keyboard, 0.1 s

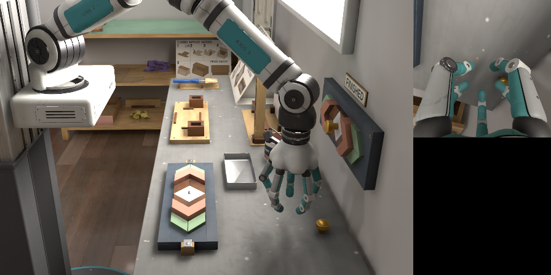R 186 544 875, 0 100 0, 89 1 -46, 57, tips 0 -37 147, 35 -11 147, 21 29 147, -22 29 147, -35 -11 146. Base. Camera 622, 0 41 91, 100 0 0

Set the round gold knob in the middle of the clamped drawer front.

> d9 f2 q3
